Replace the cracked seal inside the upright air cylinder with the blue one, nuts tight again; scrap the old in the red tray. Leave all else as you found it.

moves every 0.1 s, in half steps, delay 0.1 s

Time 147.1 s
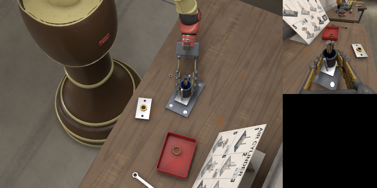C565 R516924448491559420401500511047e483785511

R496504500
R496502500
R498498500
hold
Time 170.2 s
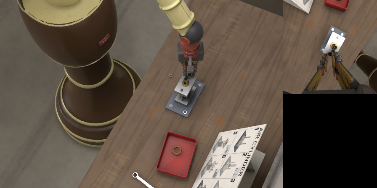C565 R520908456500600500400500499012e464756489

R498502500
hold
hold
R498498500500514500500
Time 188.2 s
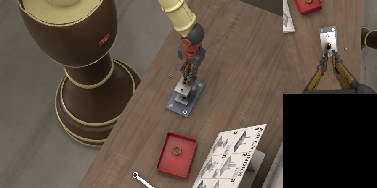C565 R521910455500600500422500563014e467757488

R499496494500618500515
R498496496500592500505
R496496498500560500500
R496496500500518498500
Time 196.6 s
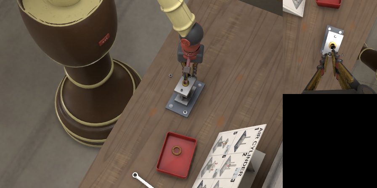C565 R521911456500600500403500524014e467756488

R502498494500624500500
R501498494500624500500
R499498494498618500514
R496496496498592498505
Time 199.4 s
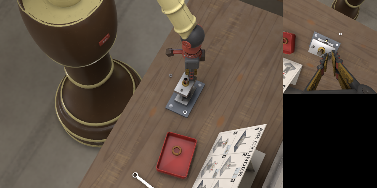C565 R522911454500600500501500600016e467757487

R496498506500396500500
R496498506500378500500
R494496505500376500500
R492496503500376500500
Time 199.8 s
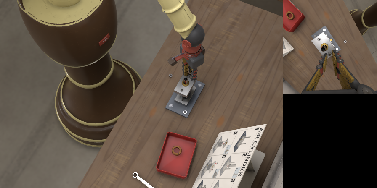C565 R522911455500600500441500581019e467757488

R490496503500382500491
R492498501500408500500
R494496501500440500500
R496498500500482500500
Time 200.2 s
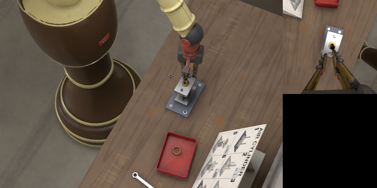C565 R520911456500600500401500513019e467756488

R498496500500522498500
R500496498500568498500
R502496498500604500500
R502496496500622500500
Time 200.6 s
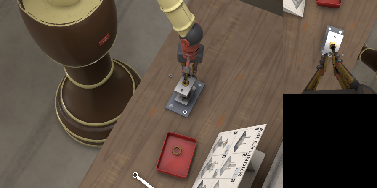C565 R521911456500600500403500524014e467756488

R502496496500624500500
R501496494500624498500
R499496494500618498514
R496496496500594500505
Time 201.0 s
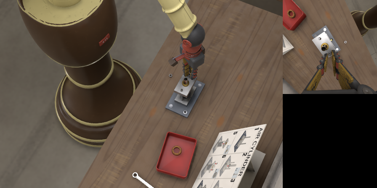C565 R522911455500600500457500590014e467757488

R496496498500560500500
R496496500498516500500
R496496502498478500500
R498496504500432500500
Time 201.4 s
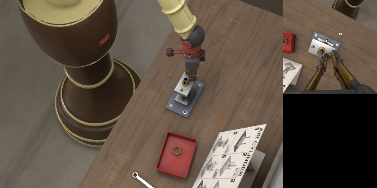C565 R522911454500600500501500600018e467757487

R496498506500396500500
R496498506500378500500
R494496505500376500500
R492496503500376500500
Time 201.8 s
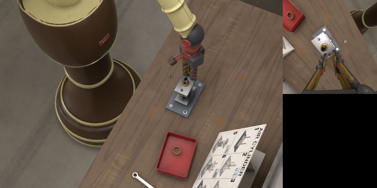C565 R522911455500600500441500580019e467757488

R492496503500382500491
R492498501500408500500
R494498501500440500500
R496496500500482500500
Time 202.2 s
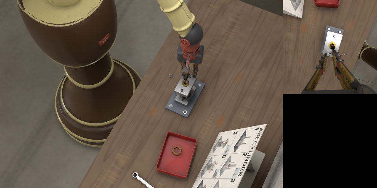C565 R521911456500600500401500513019e467756488

R498496500500522500500
R500496498500568500500
R502496498500604500500
R502496496500620500500
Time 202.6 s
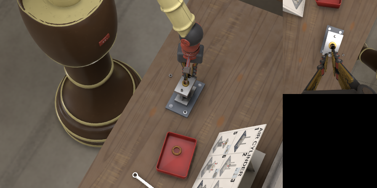C565 R521911456500600500403500524013e467756488

R502496494500624498500
R501496494500624498500
R499496494500620500506
R498496496500594500500
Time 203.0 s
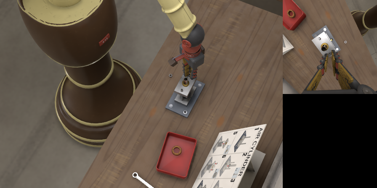C565 R522911455501600500457500590013e467757487

R496496498498562500500
R496496500498530500500
R496496500500510500500
hold
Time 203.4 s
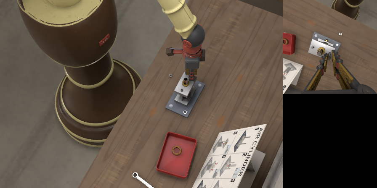C565 R522911454500600500505500600018e467757487

hold
hold
hold
R498476502
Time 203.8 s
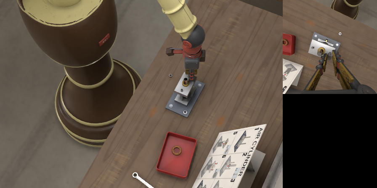C565 R522911454500600500506500600019e467757487

R496456502500500500503
R496442500
R492444503500494500500
R485454509500478500500
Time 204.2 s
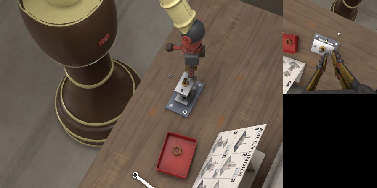C565 R522903454500600500505500600019e464753489

R472468518500460500500
R455488528500438500500
R445504537500420500500
R438530543502412502500
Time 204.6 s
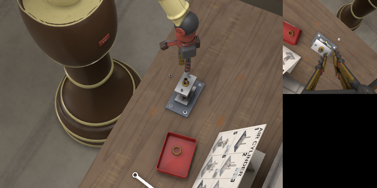C565 R515898459501600499471501596022e459746493

R442550541500414502500
R447578536500424500500
R455598528500434500500
R466608521500452500500
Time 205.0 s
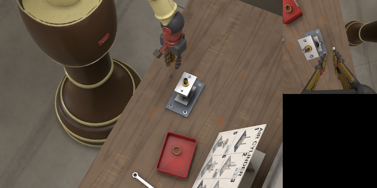C565 R504911467501600500423501564022e459748494

R479604514500472500500
R489580507500486500500
R494554503
R496524500
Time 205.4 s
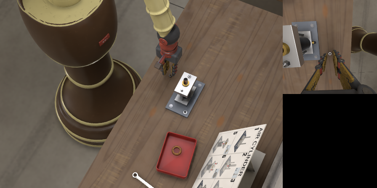C565 R501931469499600500412500547022e467763489

R496504500500500498500
hold
R498496500
R498498500
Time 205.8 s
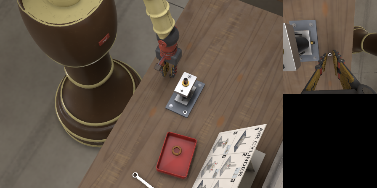C565 R500933469500600500412500547022e469765488

hold
hold
hold
R498514500
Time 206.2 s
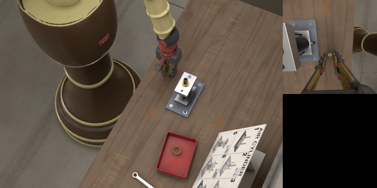C565 R501933469500600500412500547022e469765488

R498532502
R498536502
R500526500
R498510500
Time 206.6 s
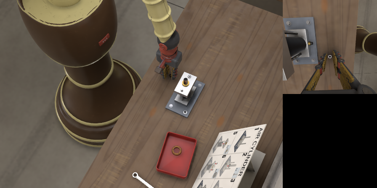C565 R501939469500600500412500547022e471770486

hold
hold
R496498500500500500488
hold
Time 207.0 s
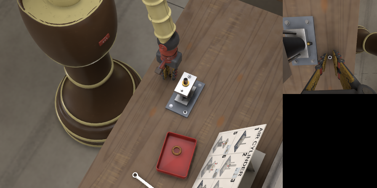C565 R501940469500600500412500547022e472771486

hold
hold
hold
hold
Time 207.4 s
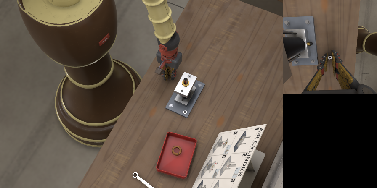C565 R501940469500600500412500547013e472771486

hold
R498496500500500500497
R498496500500500500497
R498496500500498498497
R498498500500498498497
R496498500500500500497
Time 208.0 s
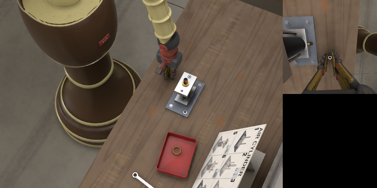C565 R501940469500600500412500547012e472771486

R496498500500500500497
R498496500
hold
hold
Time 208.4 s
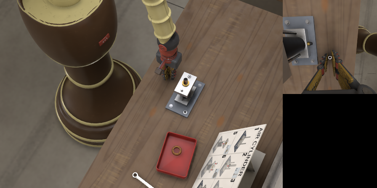C565 R501940469500600500412500547012e472771486

hold
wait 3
R496478500
R498452500
R500418496500496500500
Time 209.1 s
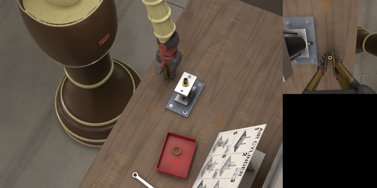C565 R501938469500600500412500547012e471770486

R501396492500490500500
R506380478500480500500
R509376467500468502500
R516380449500452502500
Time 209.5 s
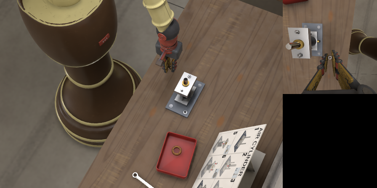C565 R502916467501600500407501537012e462755491

R523394436500436502500
R526418424502424502500
R529444420500418502500
R529476420500420500500
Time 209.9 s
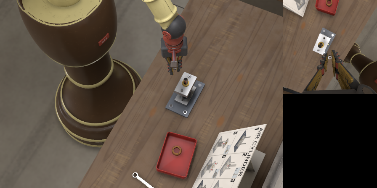C565 R507897453500600500400500491012e454745491

R526502428500426500500
R519526443500442500500
R513542461498458500500
R504548480498478500500
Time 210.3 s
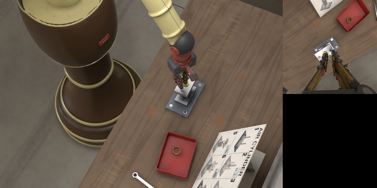C565 R513899439500600501416500446012e457749483

R499544494
R496524500498498498500
R496508502
hold
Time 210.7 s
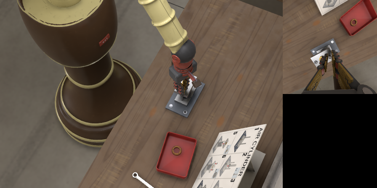C565 R513907438500600500420500440012e461756479

hold
hold
R498502500
R498506500
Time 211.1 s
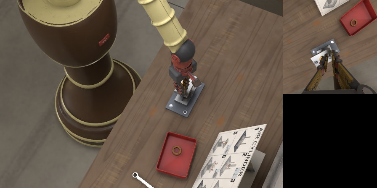C565 R513907438500600500420500440012e461756479

R498508500
R498508500
hold
hold
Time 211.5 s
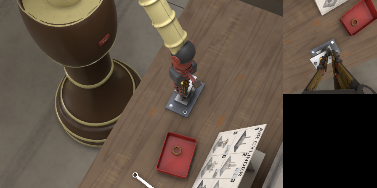C565 R513910438500600500420500440012e462757479

hold
R496496500500516500500
R496496500500536500500
R494498499500570500500
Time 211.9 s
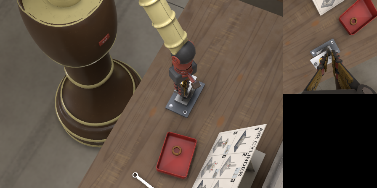C565 R513910438500600500416500446012e462757479

R492498499500602498500
R490498499500620498500
R490498501500624500500
R490498503500624500500
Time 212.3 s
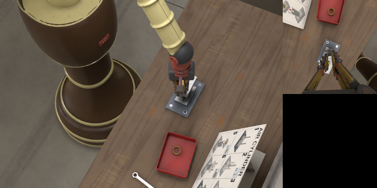C565 R512910438501600500401501516012e461757478

R492498505500620500506
R494498503500594500500
R494498503502560500500
R496496502502516500500
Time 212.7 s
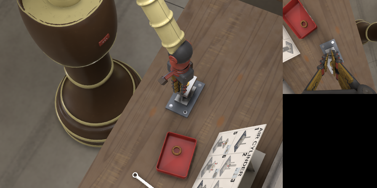C565 R511910438500600499439501579013e461756479

R498496498500478500500
R500496496500432500500
R502498496500396500500
R502496498500378500500
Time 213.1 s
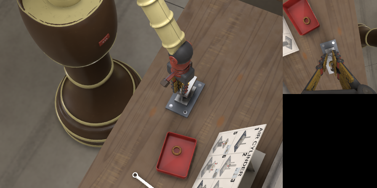C565 R511910438500600500420500560019e461757479

R504496498500376500500
R504496500500376500500
R504498500500382500492
R502496502500406500500
